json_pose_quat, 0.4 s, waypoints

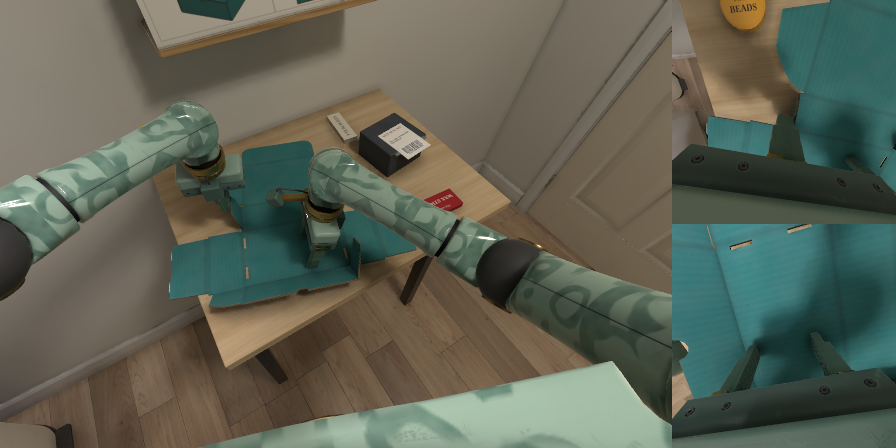R 467 -21 17, -1 25 -97, 100 4 0, 70. L 571 137 62, 9 2 -100, 4 -100 -1, 0. Base. Head -10 55. Camera 117 -13 595, 56 -10 -82, -18 -98 0
{"right": {"position": [0.467, -0.021, 0.017], "rotation": [0.090, -0.686, -0.717, -0.088], "gripper": 0.070}, "left": {"position": [0.571, 0.137, 0.062], "rotation": [0.007, -0.999, -0.019, -0.044], "gripper": 0.000}, "base": [0.000, 0.000, 0.000], "head": [-0.182, 0.966]}

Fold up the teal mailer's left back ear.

{"right": {"position": [0.465, -0.024, 0.002], "rotation": [0.087, -0.686, -0.717, -0.086]}, "left": {"position": [0.574, 0.099, 0.047], "rotation": [-0.029, -0.998, -0.021, -0.045]}, "head": [-0.184, 0.965]}
